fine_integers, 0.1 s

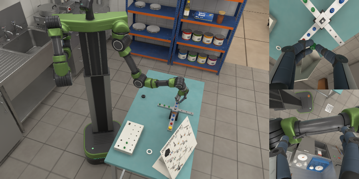R 253 -201 1659, 0 0 -100, 100 0 0, 126, tips 0 -75 146, 12 74 147, -12 74 147. L 354 692 1125, 3 -11 -99, -18 98 -11, 4, tips 0 11 144, 12 -10 146, -12 -10 146. Base. Camera 1565 55 2451, -72 14 -68, 16 99 3
25314,-20078,165865,-22208,-22209,30,12610,0,-7487,14558,1152,7365,14673,-1151,7365,14673,35403,69242,112485,-2866,31074,-1710,375,0,1080,14369,1151,-975,14589,-1151,-1034,14559,0,0,0

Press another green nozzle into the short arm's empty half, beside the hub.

25313,-20065,165867,-22213,-22215,30,12610,0,-7483,14560,1151,7360,14675,-1152,7360,14675,33584,74551,114991,-2874,31089,-1585,0,0,-346,13696,1152,407,13992,-1151,76,14063,12,-1,-2
